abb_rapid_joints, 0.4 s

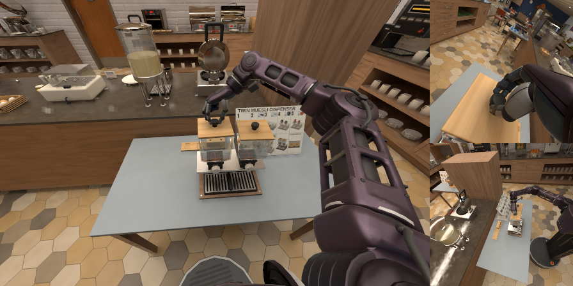R joints 96 44 -86 75 132 -77 -42, 519 -121 410, -22 16 -96, 23 97 11, 19, tips 12 22 104, 21 52 106, 5 55 105, -8 36 47, -18 35 43. Torso joints 729. Base. Head -14 46. Camera 130 -22 711, 68 -17 -72, -25 -97 0
MoveAbsJ [96.1,43.7,-86.3,75.1,131.8,-76.8,-42.2], vmax, fine, tool0;
g_MoveTo 18.7;
Set_thumb [12.2,22.4,104.1];
Set_index [20.8,52.1,105.5];
Set_middle [4.7,55.3,104.8];
Set_ring [-8.4,36.0,47.2];
Set_little [-18.2,34.8,42.9];
Set_torso [728.7];
Set_base [0.0,0.0,0.0];
Set_head [-14.4,45.8];

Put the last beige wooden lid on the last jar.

MoveAbsJ [95.4,45.0,-86.8,77.9,130.1,-73.6,-39.9], vmax, fine, tool0;
g_MoveTo 3.4;
Set_thumb [15.4,43.2,97.2];
Set_index [18.1,40.0,101.2];
Set_middle [4.4,46.8,101.2];
Set_ring [-8.6,35.4,47.0];
Set_little [-17.9,34.9,42.8];
Set_base [-0.2,0.0,0.0];
Set_head [-14.2,45.7];
